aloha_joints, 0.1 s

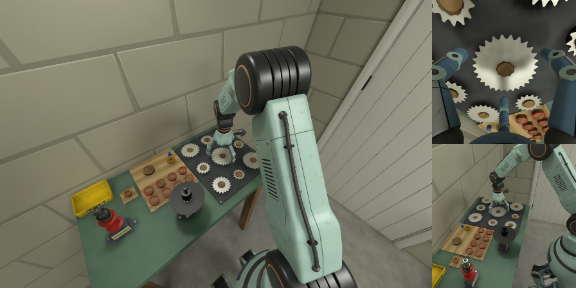R joints 20 29 100 4 43 -145, 460 -176 38, 0 -1 -100, -54 84 -1, 121, tips 0 -68 147, 59 34 147, -59 34 147. Torso joints 262. Base. Camera 40 163 645, 57 -40 -71, -58 -82 0
[0.350, 0.501, 1.746, 0.064, 0.752, -2.538, 0.85, 0.000, -0.068, 0.147, 0.059, 0.034, 0.147, -0.059, 0.034, 0.147, 0.262, 0.000, 0.000, 0.000]

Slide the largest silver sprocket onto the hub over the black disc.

[0.347, 0.515, 1.752, 0.065, 0.732, -2.538, 0.85, 0.000, -0.069, 0.147, 0.059, 0.035, 0.147, -0.060, 0.035, 0.147, 0.262, 0.000, 0.000, 0.000]
